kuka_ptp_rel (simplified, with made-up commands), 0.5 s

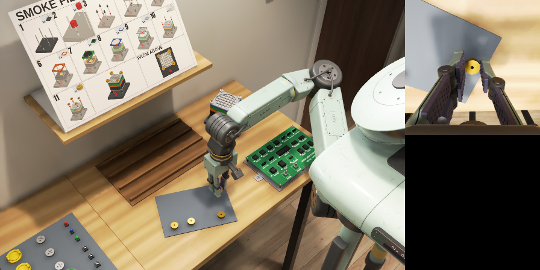R joints 45 106 -76 135 -69 88 -89, 519 141 49, 0 0 -100, 0 -100 0, 20. Torso joints 568. Base. Camera -129 732 1164, 54 -44 -71, -62 -78 1

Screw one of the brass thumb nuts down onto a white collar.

PTP_REL {A1 10.01, A2 -1.71, A3 7.19, A4 -5.92, A5 3.28, A6 8.22, A7 -14.71}
GRIP(14.4)
